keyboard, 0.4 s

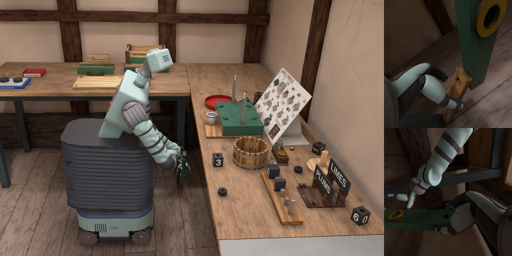R -19 1269 2019, 54 73 41, -11 -42 90, 35, tips 13 10 105, 19 56 105, 3 59 105. L -20 1492 2127, -11 97 -24, -99 -14 -10, 63, tips 13 -2 105, 11 -77 105, 2 -77 105. Base. Camera 1689, 1 47 88, 100 -3 0

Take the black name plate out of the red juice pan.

R> x15 L> a1 f15 s3
